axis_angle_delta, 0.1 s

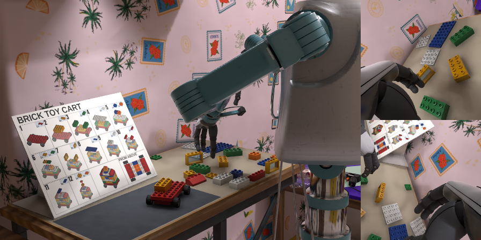R 381 -280 207, 0 0 -100, 94 34 0, 42, tips 15 18 124, 24 75 125, 6 75 125. L 387 -56 89, 0 1 -100, -69 73 0, 74, tips 15 -2 124, 24 -91 126, 6 -91 125. Base. Camera -130 1506 585, 35 -91 -23, -93 -36 -2

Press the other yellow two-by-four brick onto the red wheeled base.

right position: 0.0 0.0 0.0; thumb: 0.0 -0.1 0.0; index: 0.0 0.0 0.0; middle: 0.0 0.0 0.0
left position: -1.2 -5.7 0.0; rotation: 0.00 0.00 -1.00 11.0; gripper: 7.4; thumb: 0.0 0.0 0.0; index: 0.0 0.0 0.0; middle: 0.0 0.0 0.0
base: 0.0 0.0 0.0
